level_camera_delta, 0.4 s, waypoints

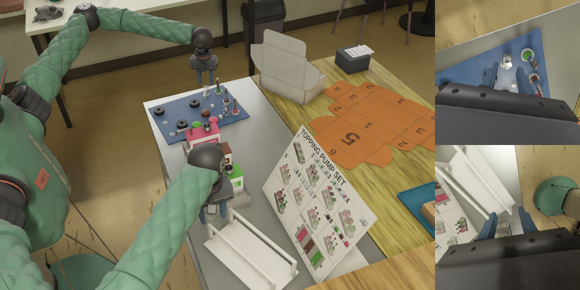R -66 880 678, 0 100 0, -95 0 -32, 46. L -111 1004 1505, 0 100 0, 98 0 -19, 39. Camera 1082, -4 68 74, 100 6 0

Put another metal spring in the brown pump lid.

R500500500 L499527501
